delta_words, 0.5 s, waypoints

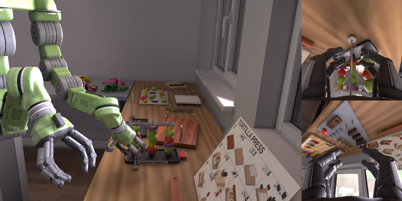R -168 340 529, 55 74 -38, 58 -1 82, 53, tips 18 -35 146, 18 34 146, -18 34 146, -18 -34 146. L -56 500 933, 34 85 41, -77 0 63, 44, tips 18 30 147, 18 -30 147, -18 -30 147, -18 30 147. Base. Camera 585, 1 29 96, 100 -2 0

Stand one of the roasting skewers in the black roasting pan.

R right 0 open 1t500500500i500500500m500500500r500500500 L right 14 down 57 away 15 tipleft 1 open 1t500500500i500500500m500500500r500500500 B500500500
